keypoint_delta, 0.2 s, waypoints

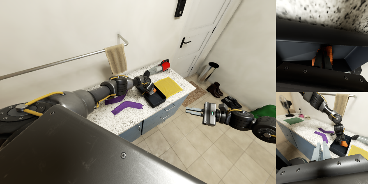R 286 479 241, -85 34 40, 31 -29 91, 7. L 120 754 581, 17 91 39, -51 -26 82, 5. Base. Head 25 52. Camera 1043, 0 79 62, 100 0 0

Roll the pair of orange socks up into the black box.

R500500500498501496501499504 L511506485485491517479494526 B500500500 E499500
